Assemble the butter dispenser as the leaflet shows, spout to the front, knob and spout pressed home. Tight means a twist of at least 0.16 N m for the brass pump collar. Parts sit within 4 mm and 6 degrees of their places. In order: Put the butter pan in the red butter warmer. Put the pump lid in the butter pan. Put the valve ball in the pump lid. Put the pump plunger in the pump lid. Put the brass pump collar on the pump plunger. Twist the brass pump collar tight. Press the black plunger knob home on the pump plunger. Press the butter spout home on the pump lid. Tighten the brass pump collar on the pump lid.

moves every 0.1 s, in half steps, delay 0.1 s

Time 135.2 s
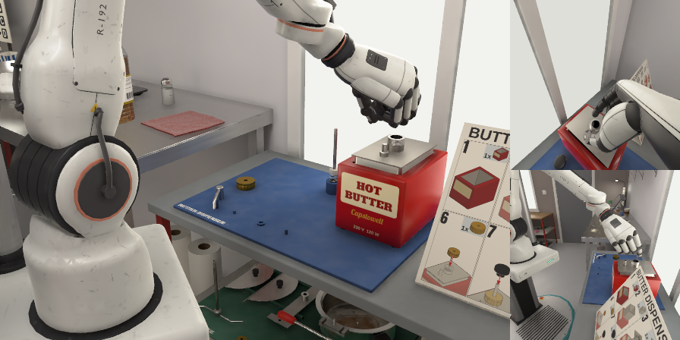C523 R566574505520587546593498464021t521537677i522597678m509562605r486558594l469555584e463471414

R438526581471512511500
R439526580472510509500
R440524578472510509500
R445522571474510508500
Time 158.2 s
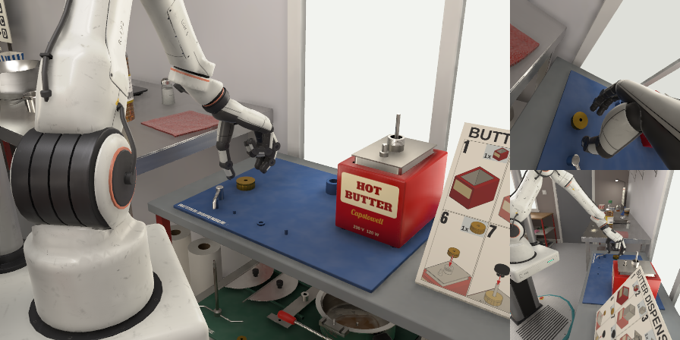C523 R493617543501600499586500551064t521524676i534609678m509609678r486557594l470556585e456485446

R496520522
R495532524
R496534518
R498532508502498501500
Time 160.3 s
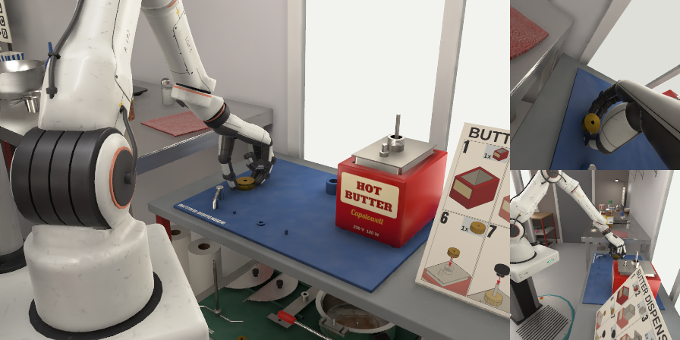C523 R493628548500600499586500552043t521533677i534598678m509597678r486557594l470556585e457491454

Rt501517497i499491499m500494498l501500496
Rt501518496i499491498m500493498r500500496l501501496
Ri499491498m500493498r500500496l501501496
Ri499490498m500492498r500500496
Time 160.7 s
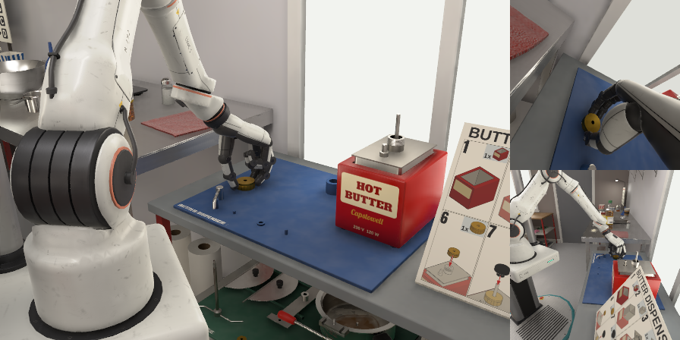C523 R492628548500600499586500552040t521535676i534596678m509596677r486557590l470556581e457491454

Rr500501496l500501497
Rr500501496l500501497
hold
R502488496r499501496l500501497
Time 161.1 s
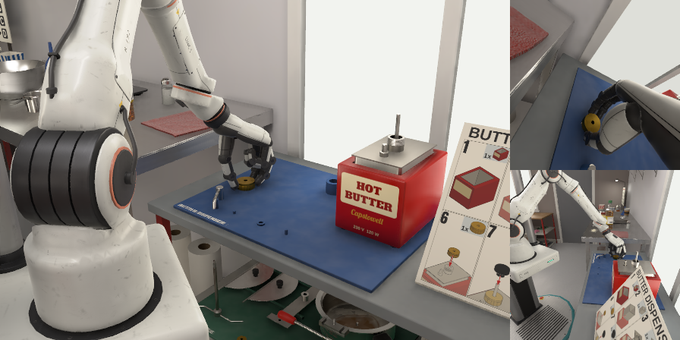C523 R493628548500600499586500552040t521535676i534596678m509596678r486558584l470558576e457491454

R504470495500498500500
R517450488500488500500
R539438474500472500500t502517496r500502498l500501498
R554440465500462500500
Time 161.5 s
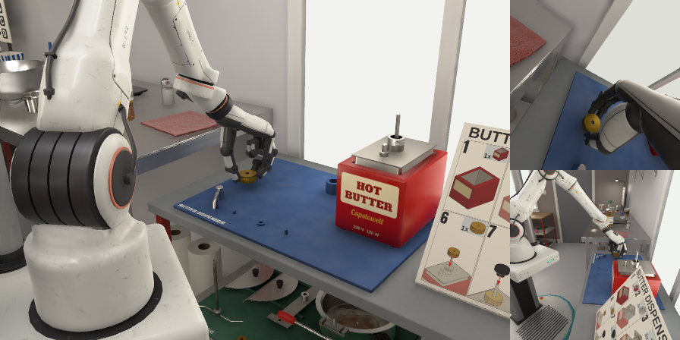C523 R495621547501600499582500558040t521535676i534596678m509596678r486559581l469559573e457488450

R551450466499464502500
R547456469499468502500
R540460475502472501500
R530468479502478501500
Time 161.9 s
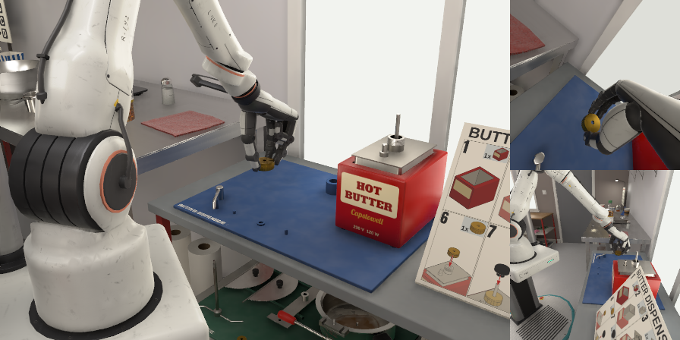C523 R506610540500600499564501577040t521535676i534596678m509596678r486560580l469560572e462481438

R524474482500484500500
R523476484500486500500
R520478485500484500500
R521476483500484500500
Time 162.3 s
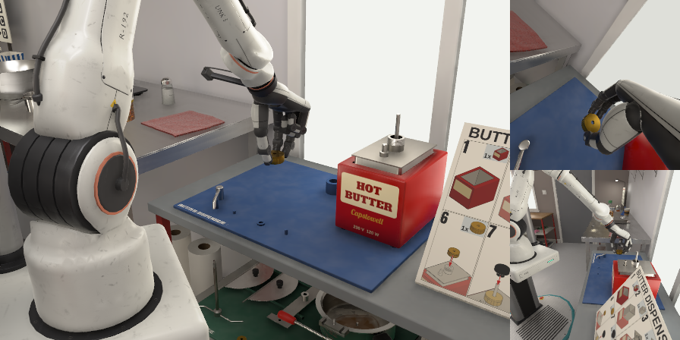C523 R511605537500600499553500585040t521535676i534596678m509596678r486560580l469560572e464478432

R523476484500484500500
R523476484500484500500
R523476484500484500500t503517496r499501499
R523474484500482500500
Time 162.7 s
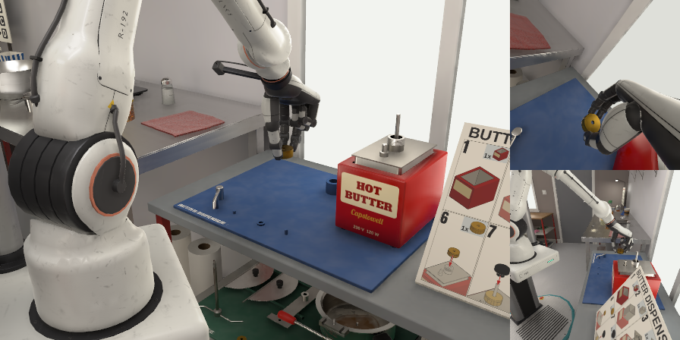C523 R516601534501600499542500591040t521535676i534596678m509596678r486560580l469560572e466477428

R523474484500482500500
R523476484499484502500
R527472480499480502500
R539460472500470500500
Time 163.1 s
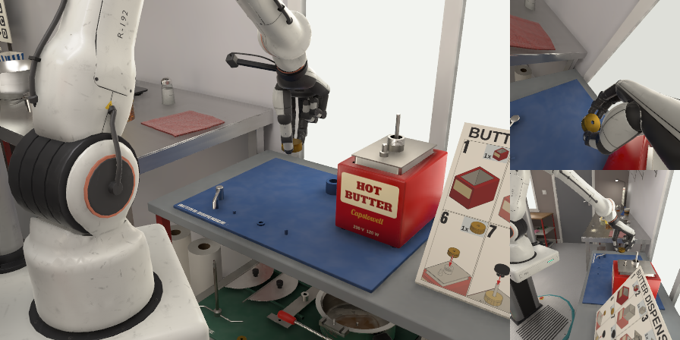C523 R520596532501600499531501595040t522535676i534596678m509596678r485561579l469560572e468476426

R550448468502464501500
R559442463502458501500
R566438458500454500500
R569434455499452502500
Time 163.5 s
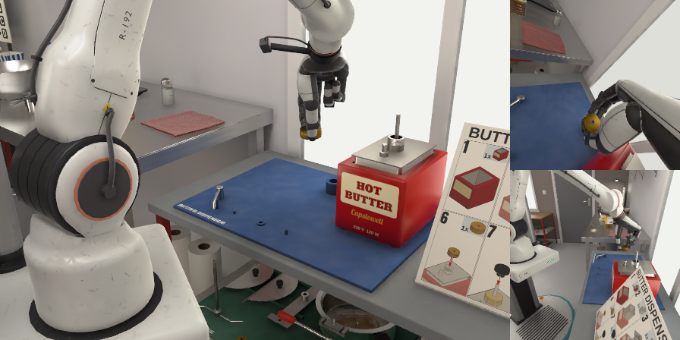C523 R532585525502600501501499600040t522535676i534596678m509596678r485561579l469560572e472476422

R568434454499452502500
R568436454497450501500
R568436454497450501500
R572446454497452503500
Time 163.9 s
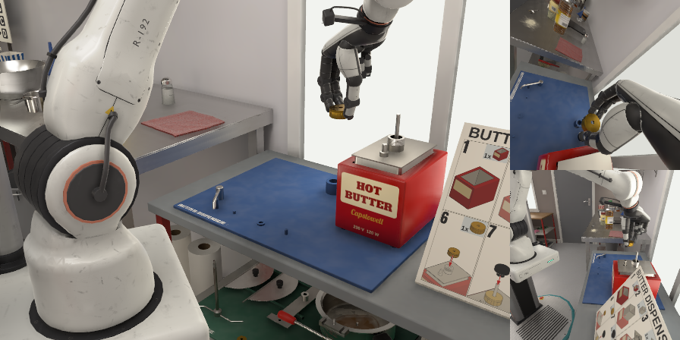C523 R547570516502600502464499593039t522535676i534596678m509596678r485561579l469560572e483480423

R574456450497454503500
R571472451495458502500
R565486455496462500500
R559496459496466500500
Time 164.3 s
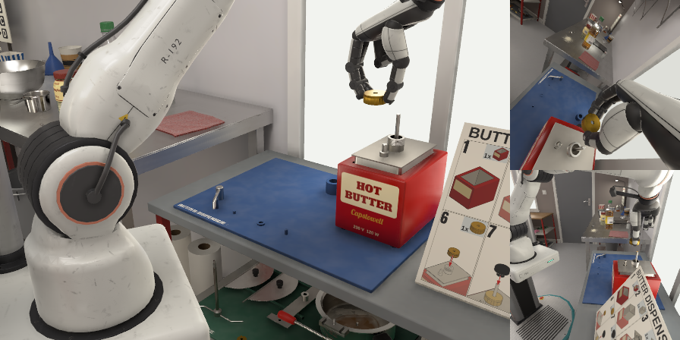C523 R561562508501600503438498578039t522535676i534596678m509596678r485561579l469560572e499492427

R546510468495474502500i498489497
R530520479495484502500
R512516488496492500500
R501504494
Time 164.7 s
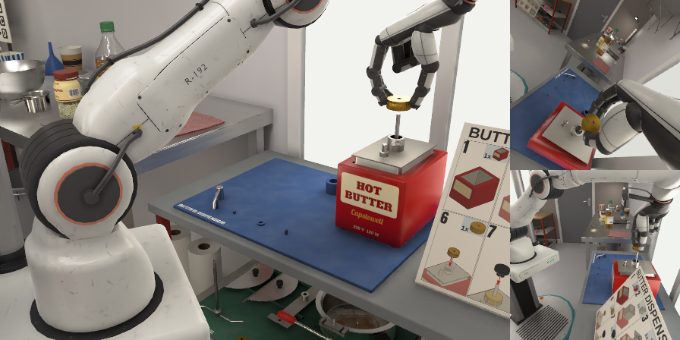C523 R572564501500600502423499563039t522535676i534596678m509596678r485561579l469560572e511506430

hold
hold
R499498497
hold
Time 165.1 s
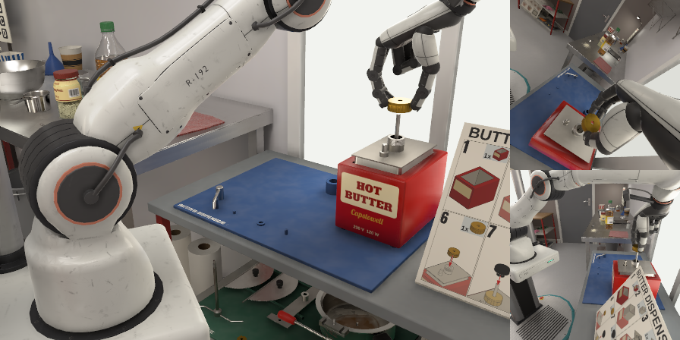C523 R572564501501600501422500563039t522535676i534596678m509596678r485561579l469560572e512508431

R499500497
R499506497t501516497
R498512499
R496514498
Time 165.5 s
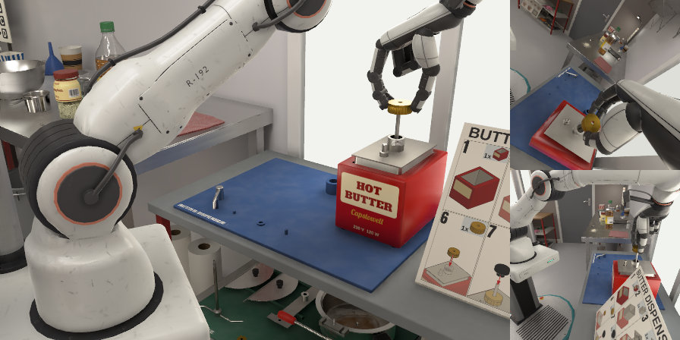C523 R572566501500600501422500563040t522535676i534595678m509595678r485561579l469560572e512508431

R497514497
R499512497
R499514497
R499514497
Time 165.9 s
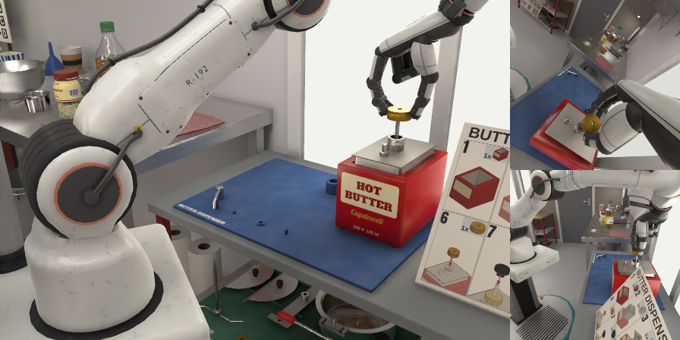C523 R572569501501600501422500563040t522534677i534595678m509595678r485561579l469560572e512508431

R499508497
R499502497
hold
hold
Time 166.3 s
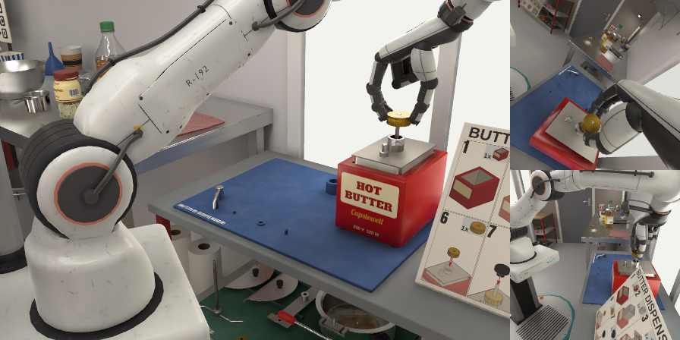C523 R572571501500600501422500563040t522534677i534595678m509595678r485561579l469560572e512508431

hold
hold
R497498497
R495498496
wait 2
R499496497
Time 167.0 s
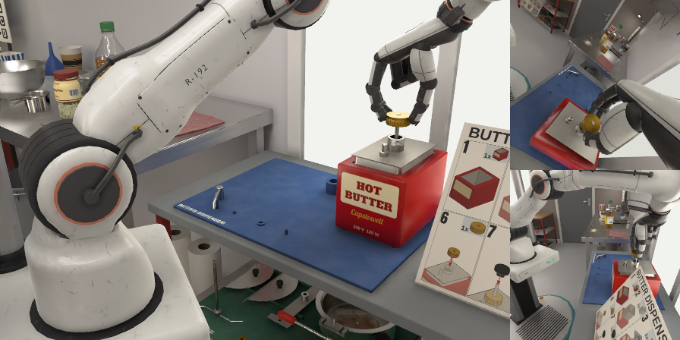C523 R572571501501600501422500563040t522534677i534595678m509595678r485561579l469560572e511507431

hold
R499504497
R499520497
R497530497
R496532498
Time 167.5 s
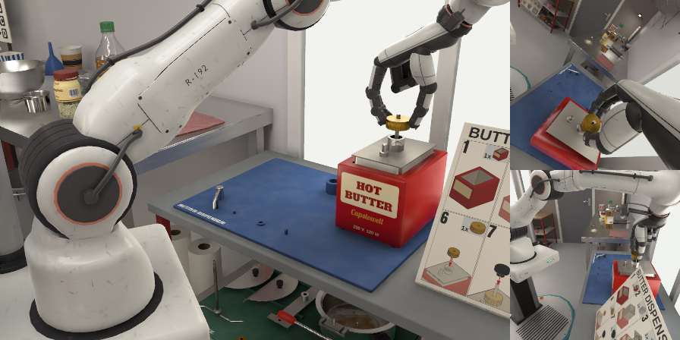C523 R572575501501600501422500563040t522534677i534595678m509595678r485561579l469560572e512507431

R498528499
R499522497
R499512497502510501500
R500502496502530501500
